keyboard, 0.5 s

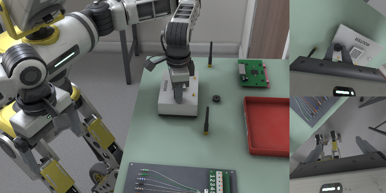R -223 512 440, 0 100 0, -56 0 -83, 110. L 55 646 738, 0 100 0, -6 0 100, 24. Base. Camera 725, -5 66 75, 100 7 0

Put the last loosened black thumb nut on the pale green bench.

L> r4 q30 x8
